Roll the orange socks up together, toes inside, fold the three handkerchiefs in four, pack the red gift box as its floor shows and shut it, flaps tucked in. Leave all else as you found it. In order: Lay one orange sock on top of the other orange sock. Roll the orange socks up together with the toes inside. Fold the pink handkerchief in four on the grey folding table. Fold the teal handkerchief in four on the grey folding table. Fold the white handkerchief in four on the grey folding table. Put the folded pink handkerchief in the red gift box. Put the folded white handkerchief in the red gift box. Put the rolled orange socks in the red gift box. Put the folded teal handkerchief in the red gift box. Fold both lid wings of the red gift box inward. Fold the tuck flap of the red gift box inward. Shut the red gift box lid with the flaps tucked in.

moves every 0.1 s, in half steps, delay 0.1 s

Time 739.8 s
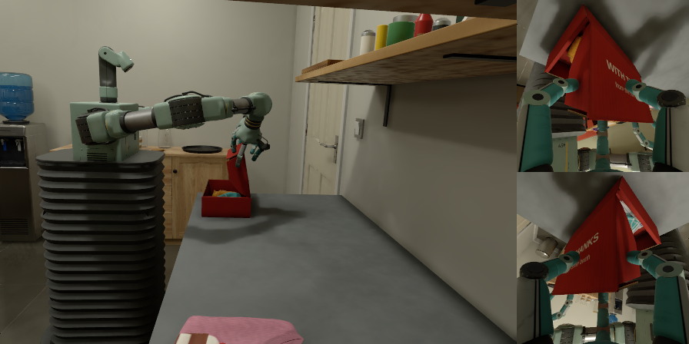C512 R487553583478586546405493469077t500453647i541524647m461524646e447509508 L485553634483586452597507477077t500546647i541476647m460476647e433510697

Li497502500
R496502502498498501500 L496502497500502500500
R493504503498496501500 L492504497501504502500i497502500
R488506503496494502500 L489506496504506503500
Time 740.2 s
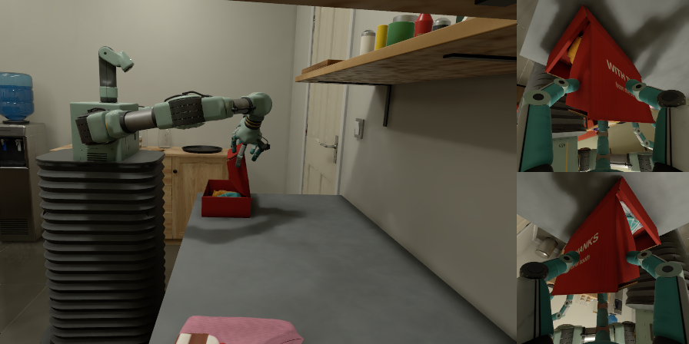C512 R487553583478586546405492469077t500453647i540523647m459523647e447509509 L485553634482586452597507477077t500546647i541477647m460477646e433510697

R484508503495492504500 L485508496504508505500
R482510504494490505500m501498500 L481510493506510504500
R478512504494488505500 L480512494505512506500
R478512504492486506500 L479514492507512506500m501501501
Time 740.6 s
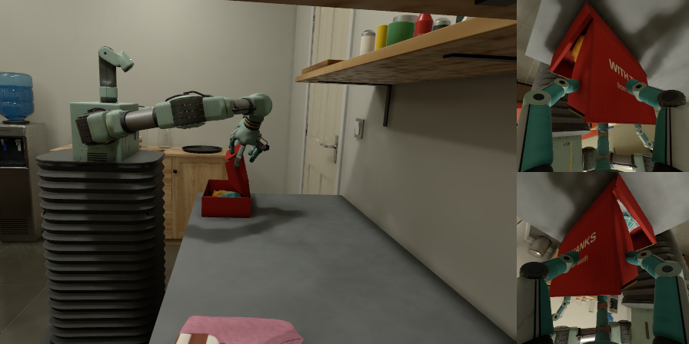C512 R484554583474586543407490465077t500453647i540523647m459523647e447509510 L482554634478587455596510473076t500546647i540477647m460477646e434509696

R478514504492486506500m501499500 L477514493508514507500
R478514506493486508500 L479514492508514507500i497502499
R478514506491486509500 L479516492509514509500
R478516504491486509500m502499500 L479516492509514509500
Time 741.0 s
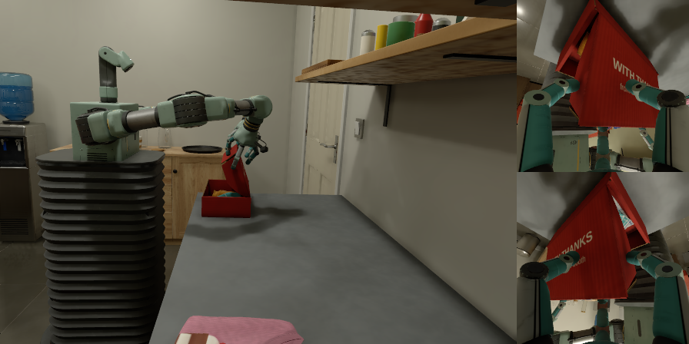C512 R482556583469587538410485459077t500453647i540523647m459523647e448508512 L480556634472587459593514467077t500546647i540477647m459477647e435509694

R478516504490486507500 L479516492509514509500m501502500
R478516504491488504500m502498500 L480516494508514507500
R478516504491488504500 L480516494510512506500
R478516504492490502500 L480516494509512505500i498501500m502503499
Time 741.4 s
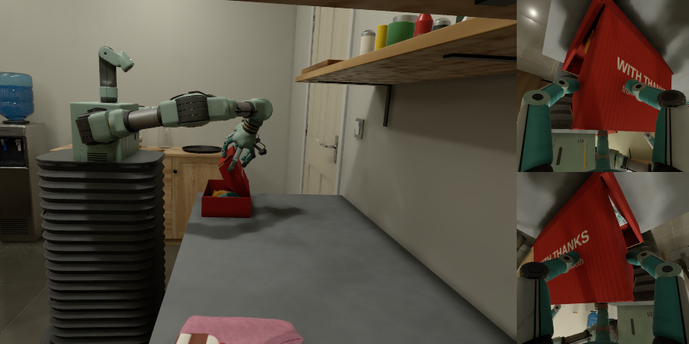C512 R478559583462587531414479453078t500453647i540523647m459524647e449508516 L476559633464587466589521460077t500546647i540477646m459476647e437509690

R479516503492490502500m503498500 L480516494510510502500
R479516503492492502500i498499500 L480516496507510501500
R481516502492492502500 L480514496507508501500i498502501m503503500
R483514501494494501500m503497500 L485512496506506499500
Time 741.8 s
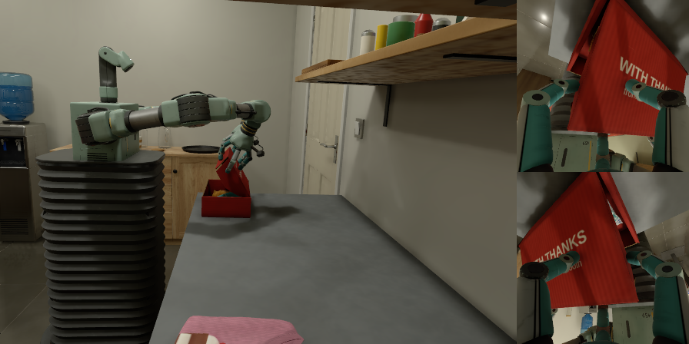C512 R475561584459588525417476450078t500453647i540523647m459524647e450508518 L473561632461588472587524456077t500546647i540477646m459476646e437508689

R487510501 L488510497504504500500
R492506502497498499500 Li498502500
Lm503504500
hold
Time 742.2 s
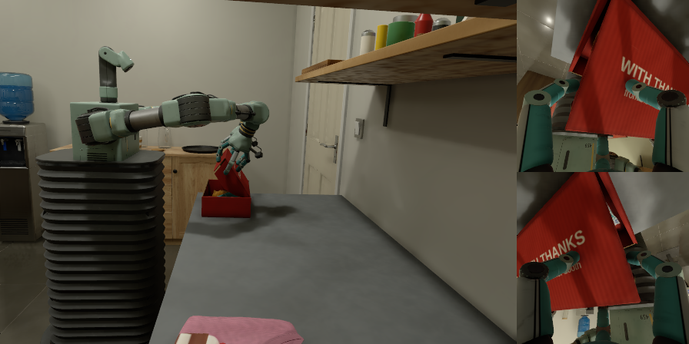C512 R473563584458588522418474448078t500453647i540523647m459524647e450508518 L472563632460588475585526455077t500546647i540477647m459476646e438508688

Rm504496500
Lm504504500
Rt500501499
R498500501499500498500 L497500499t500501500
R496502500500500496500 L496502500501500497500
R491504500499500494500 L493504499502500495500i498502499m504505500
R487506500500500491500m504495500 L488508499502500490500
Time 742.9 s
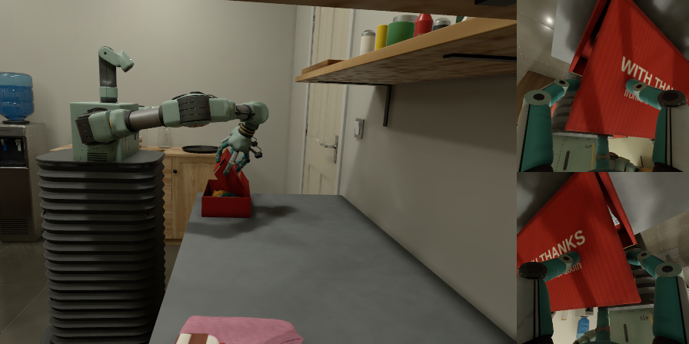C512 R473563584459589522418475448077t500454646i540523647m459524647e450508518 L471563632460588475585525455078t500547647i540477647m459476647e437509689

R484510499500498487500t500500501 L484510499502500486500
R479512499500500482500 L480512500500500482500
R478514499500500480500i498499500m504496500 L478514499501502479500
R478516499501500478500t500501500 L478516499501500479500
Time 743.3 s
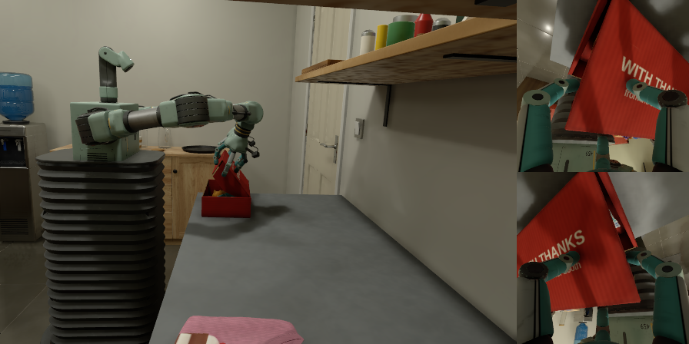C512 R471565584465591522417481448077t500453647i540523647m459523647e449508515 L469565632467591476587520455078t500547647i541477646m460477647e436509692

R478518499501500478500 L478518499501500479500t500499500
R478518499501500478500 L479518499501500479500
R478520499501500479500 L479520499501500478500i497501500
R479520499501500479500 L479520499501500478500m504503499
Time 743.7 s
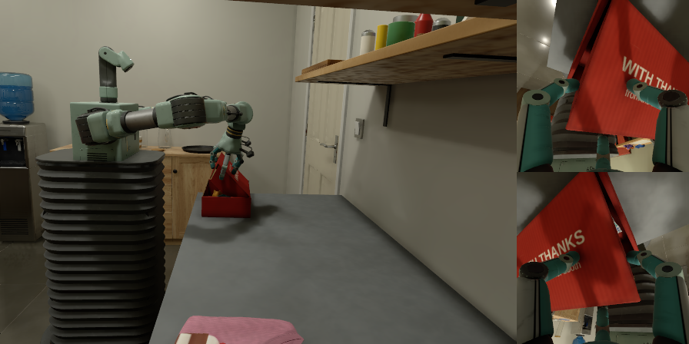C512 R468568583476595522415491448077t500453647i541523647m460523647e447509510 L466568632477594476588510454078t500547647i541477646m459478647e433510698

R479520499501500478500 L479520499501500478500t500498500
R479522499501500478500t500502500m504497499 L481520498502500477500
R480522500501500478500 L481520498501500478500
R482520500501500479500e492502484 L484520499501500479500
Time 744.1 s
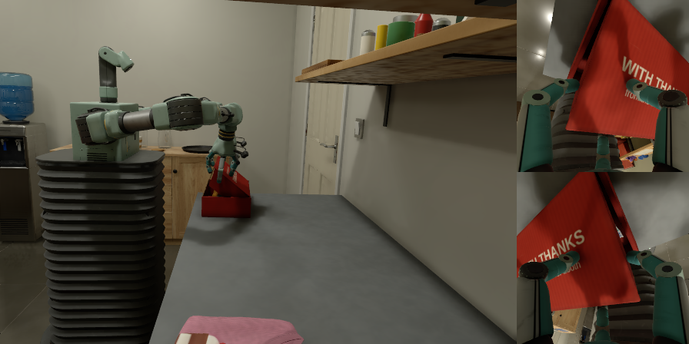C512 R466571583488597522415501447077t500453647i541523647m460522647e446510506 L464571632489597477589499454078t500547647i541477646m459477646e430512703

R484518499500500482500m504498500 L484518499500500482500m505502500
R487516500501500484500 L487516500501500484500t500498500
R489512501501500488500 L488512499501500488500
Ri497500500
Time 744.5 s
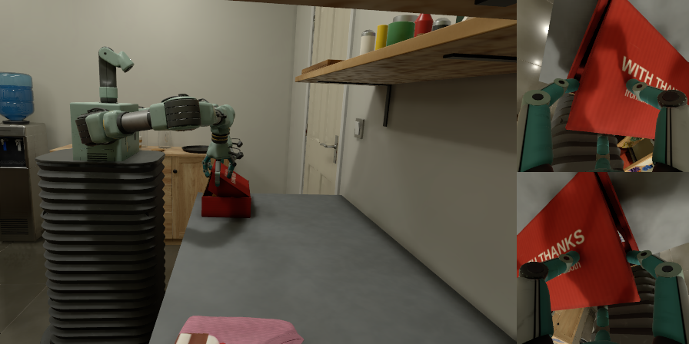C512 R464574583497597523415510447077t500453647i541523647m460523647e445510503 L462574632498597477588491454078t500547647i541477646m459477647e428514706

R496502500
Li496501500
Rm505498499
Ri496499499
hold
Rm504498500 Lt500497500
Rm506496500
Rm508494500 Li496501500
Rt500503500m510493500
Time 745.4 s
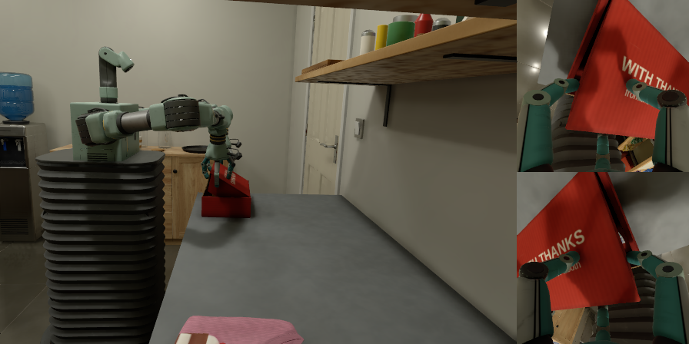C512 R463575583499597523416512448077t500453647i541523646m460523647e444511502 L462575632500597477588489454077t500547647i541477647m460477647e428514707

Rm511492499 Lm505503499
Rm512492498
hold
hold
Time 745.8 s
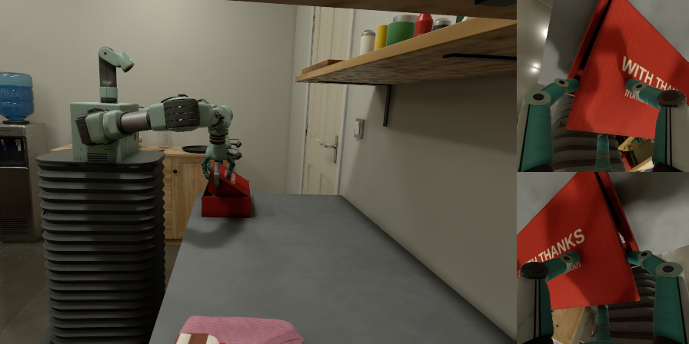C512 R463575583499597523416512447075t500453647i541523646m462521647e444511502 L462575632500597477588489454076t500547647i541477647m461477646e428514707

Li496501500m503502500
L497498499500500500500
Lm502501500
hold
Li495501499
Lm501501500
Lt500497499
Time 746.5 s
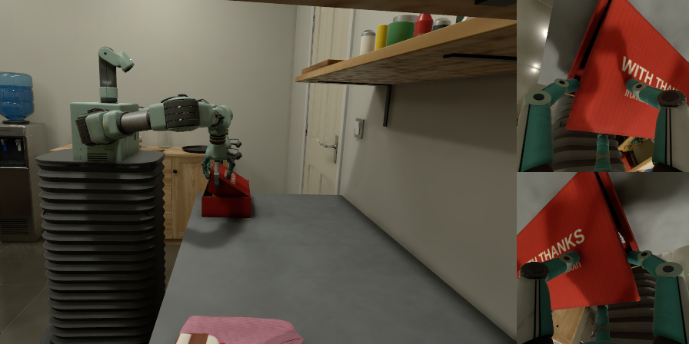C512 R463575583499597523416512447075t500453647i541523646m462521647e444511502 L462575632501597477588489454076t500547647i540477647m461478646e428514707

hold
Lm503502500
Lm505502500
Lm507503500
Lm508503500
Lt500498500m509504499
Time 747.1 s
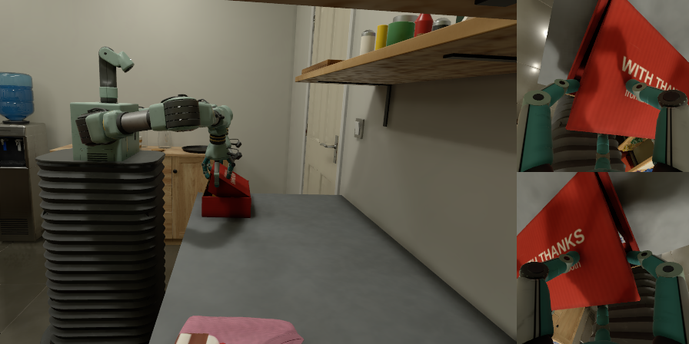C512 R463575583499597523416512447075t500453647i541523646m463521647e444511502 L462575632500597477588489454075t500546646i540477647m462478647e428514707

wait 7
L502500499
hold
hold
L500500500
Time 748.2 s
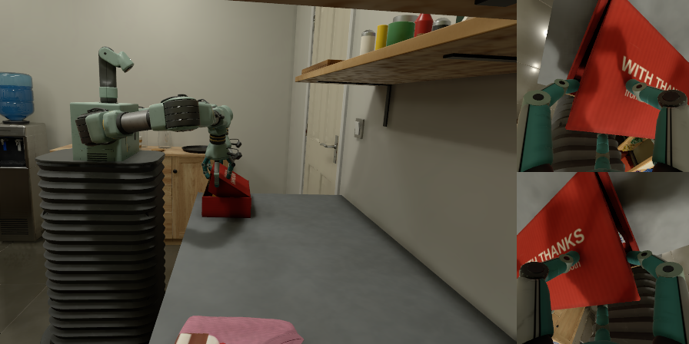C512 R463575583499597523416512448075t500453647i541523646m463520647e444511502 L462575632500597477588489454074t500546646i540477647m463478647e428514707

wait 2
R497502499499500498500 L498502501501500497500
R496504500500500496500 L496504500500500496500
R493508499499500494500 L493508499501500493500
R493508499500500491500 L493508499500500491500
R493510499500500491500 L493510499500500491500
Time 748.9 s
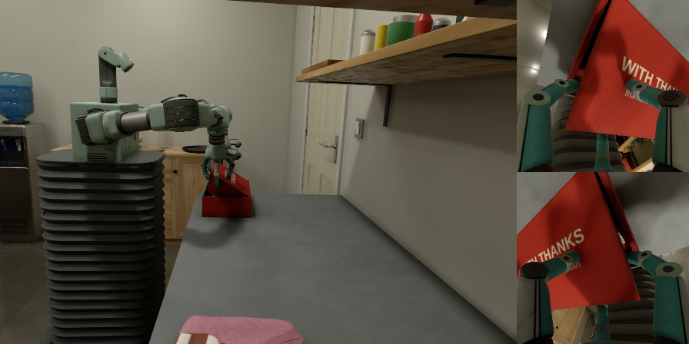C512 R463575583501597523416513448075t500453647i541523646m463520647e444511502 L462575632502597477588487454074t500546646i540477646m463478647e427515707

R493510499500500491500 L493510499500500491500
R493510499500500491500 L493510499500500491500
R493510499500500491500 L493510499500500491500
R493510499500498491500 L493510499502500490500
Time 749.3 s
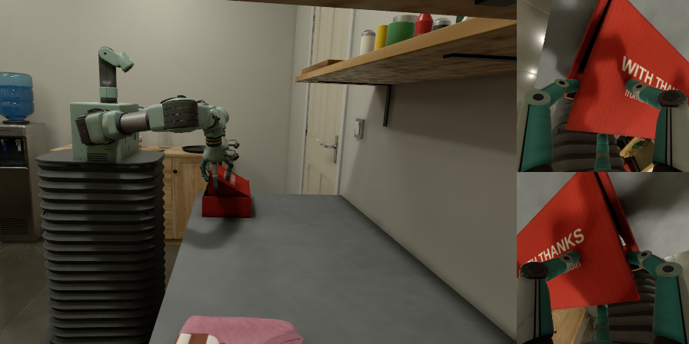C512 R462577583506597523417518448074t500453647i540523646m463520647e444511501 L461577632507597477587483454074t500546646i540477646m463478647e427516708

R493510499500498491500 L493510499502500490500
R493510499500500491500 L493510499502500490500
R493510499500500491500 L493510499500500491500
R493512499500500491500 L494510501500500491500
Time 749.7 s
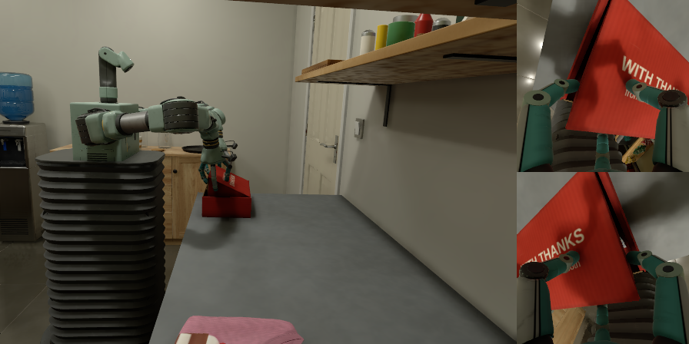C512 R462578583510597524418522447074t500453647i540523646m463520647e444512501 L460578632512597478586479454074t500546646i540477646m463478647e426516709

R493512499500500491500 L494510501500500491500
R495512498500500491500 L493510499499500489500
R496510500500500491500m499502499 L493510499501500488500
R496508500498500492500m499504499 L496508500
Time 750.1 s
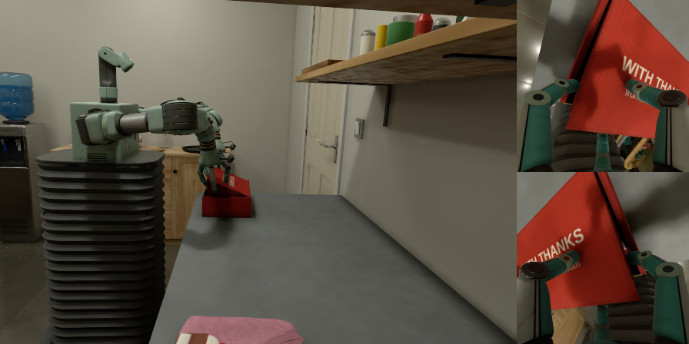C512 R461580583515596524419526448074t500453647i540523646m463520647e443513500 L460580632516596478585475454074t500546646i540477646m463478647e425518710

Rm499505498
R496502500
Rm501500500
Rm501498501 L497498499
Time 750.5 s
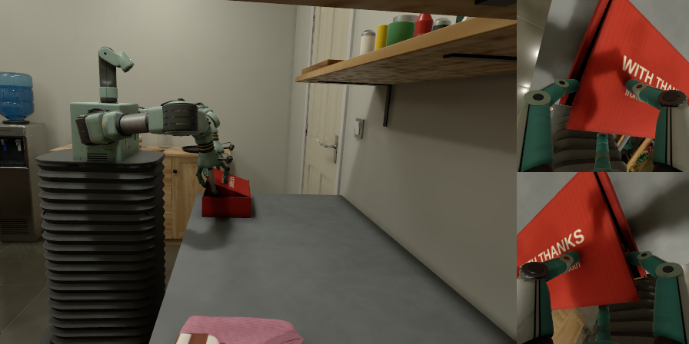C512 R461582583520595524420529448076t500453647i540524646m462525646e444514500 L459582632521595478584471454074t500546646i540477646m463478647e425518711

hold
hold
R495500498499500503500t500502500i498499500 L496498500503500501500t500498500i497501500m500501500
R494498496497500504500t500501500i499500500 L494498501504500503500t500499500i499500500m500501500
R492498497494500505500t500499500i501501500m499501500 L492498502506500504500t500501500i501500500m499500500
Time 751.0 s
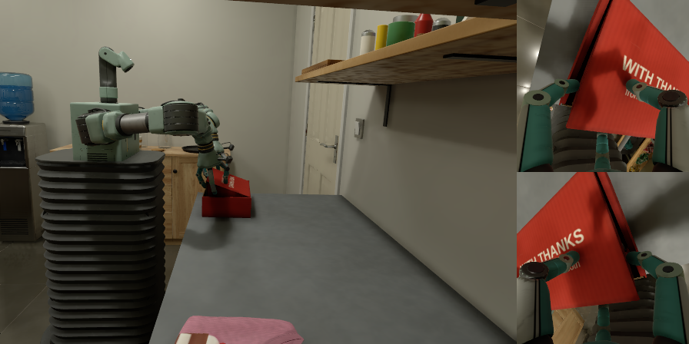C512 R461582583519595523420529448076t500452647i540524646m462524647e444514500 L459582632520596479584472454076t500547646i540477647m462476647e425518711

R492498497494500505500t500498500i502501500m498501500 L490498502506500504500t500502500i502499500m499500500
R492498497492500506500t500498500i503502500m498501500 L490498502508500503500t500503500i503498500m499500500
R491498495494500505500t500497500i503502500m496502500 L490498502509500505500t500503500i503498500m498499500
R491498495494498505500t500491500i508505500m490505500 L490498502t500511500i509494500m489494499
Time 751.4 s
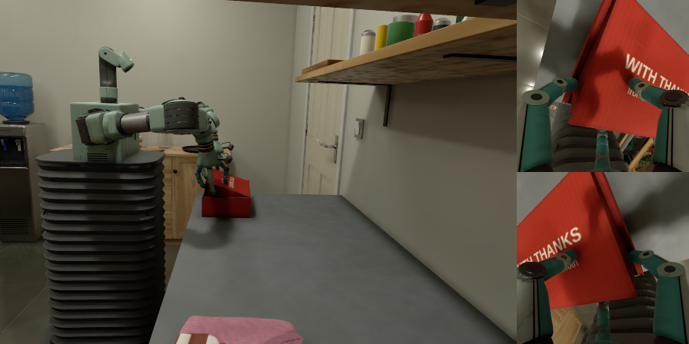C512 R460582582517597520419525447083t500448647i543525646m460525647e444513501 L458582632519597482585475453083t500551646i543475647m459475647e426517710

R491498495494498505500t500490499 L490498502507500506500t500511500i507496500m490495499
R491498495492500506500t500492499m493502500 L491498504507500506500t500510500
R492498497t500495499i502501500 L491498504507500506500t500501500
R495498498495500503500t500501500i501500500 Lt500497500m499500500
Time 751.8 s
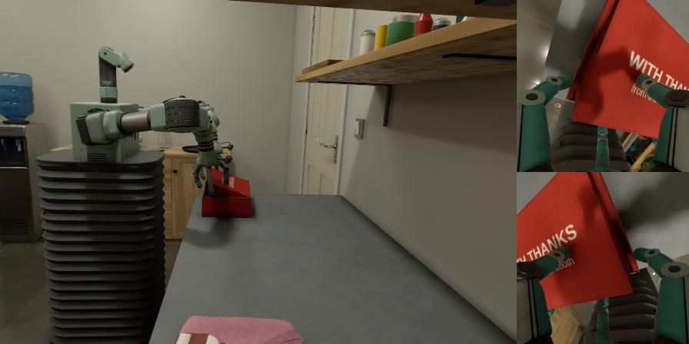C512 R459582582514598517419521445102t500438646i550529646m450529647e444512503 L457582633516598486585479452103t500563647i550471647m450471646e427516708

Rt500503501 Lt500496500
Rt500504501 Lt500496500
Rt500504501 L496498500t500496500
R496498500t500504500 Lt500495500
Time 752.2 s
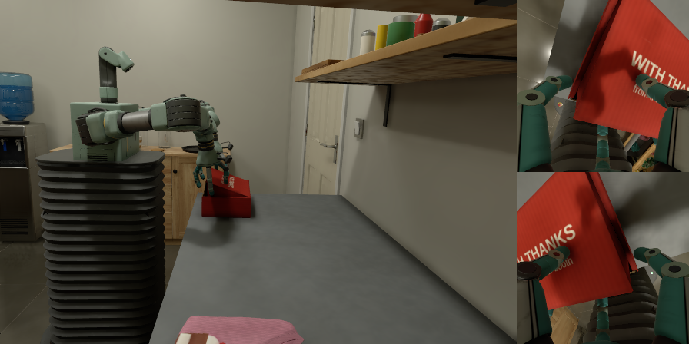C512 R458582581513598515419519445102t500438647i550529646m450529647e445511504 L456582633515598487585480452102t500561646i550471647m449471646e427515708

Rt500504500
Rt500505500
R497498499499500503500 L497498499503500501500t500496501e504490494
R497496499494500505500 L496498500504500505500
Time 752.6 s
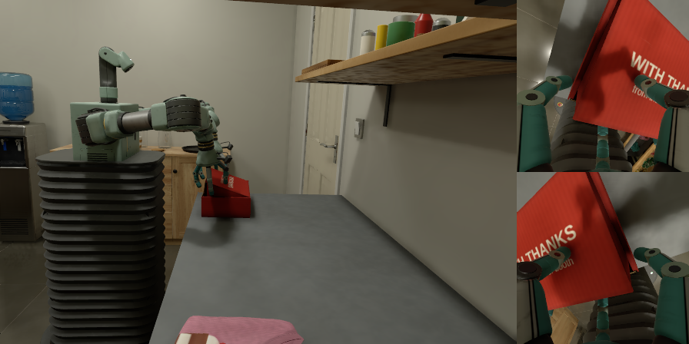C512 R458582581513598515419519445101t500440647i550529646m450529647e445511504 L456582633515598487585480452101t500559646i550471647m449471646e427515708

R496496500491500509500 L496496500507500510500
R496496500488500512500t500504500 L496496500509500514500t500496500
R496496500488500512500 L496496500511500515500
R496496500488500512500 L497498499511500515500
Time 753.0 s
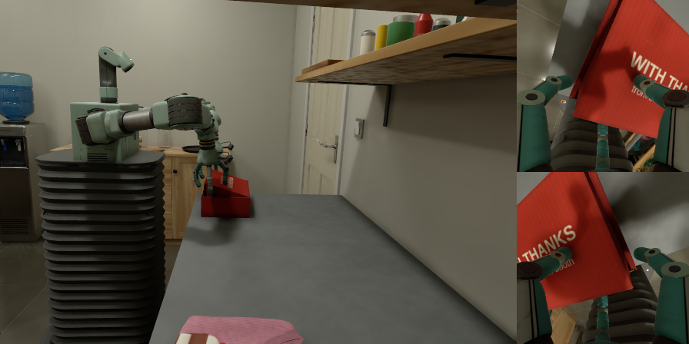C512 R458581581509599511418513444100t500442646i550529646m450529647e446510506 L456581633510599490586486451100t500558647i550471647m449471646e428513706

R496498500486500513500 L496498497511500515500
R496500502486500513500 L496500500511500515500
R496500502486500513500t500502500 L495502498513500514500t500498500
R495502503485500511500t500501500 L496502500513500514500
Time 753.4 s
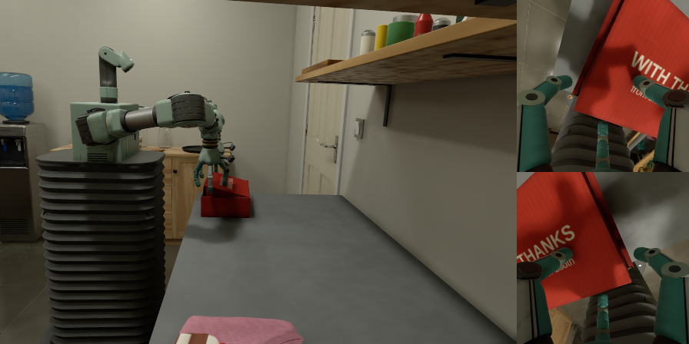C512 R457581581502600504418504444100t500443646i550529646m450529647e447508510 L455581633503600496587496451100t500557647i550471647m449471646e431511702

R496504502487500510500 L496504497510500513500
R496506502489500510500t500500501 L496506497510500511500
R496508500493500508500 L496508500507500510500t500499500
R496510500494500507500 L496510500
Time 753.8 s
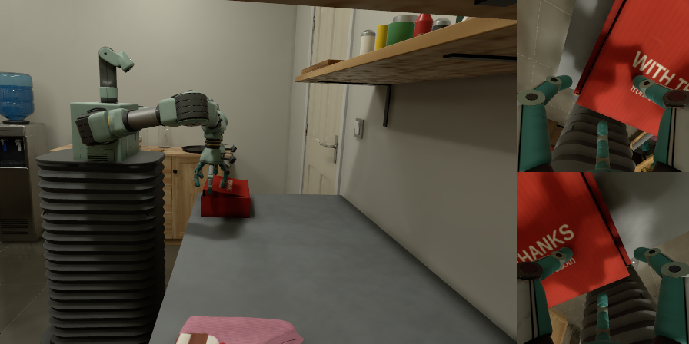C512 R457582581496600498418496444100t500442647i550529646m450529647e449507515 L455582633497600502587504451100t500557647i550471647m449471646e433510697

R496510500t500499500 L496510500
hold
hold
Lt500500501
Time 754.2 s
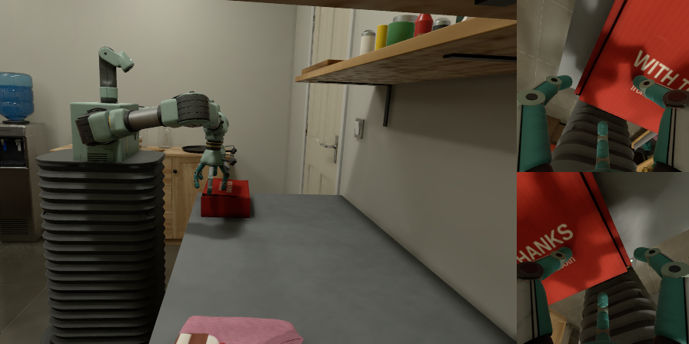C512 R457584581494600496418493444100t500442647i550529646m450529647e449508516 L455584633494600503587507451100t500557647i550471647m449471646e434510696

hold
Lt500501500
hold
Rt500499499
R497500499 L497500499
R497502499 L497502499t500501500
R497502499t500501500
R497504499 L497504499t500502500
